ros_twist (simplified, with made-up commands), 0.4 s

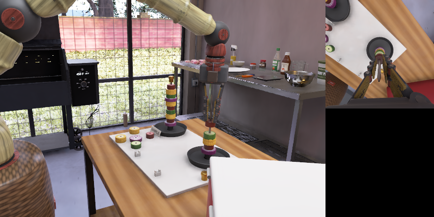R 731 -130 189, -1 1 -100, 68 -73 -1, 19. Camera 117 -834 487, 49 82 -29, 86 -51 1

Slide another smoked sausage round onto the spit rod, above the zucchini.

twist: {linear: {x: 0.000, y: -0.002, z: -0.068}, angular: {x: 0.00, y: 0.00, z: 0.00}}
gripper: {position: 0.019}
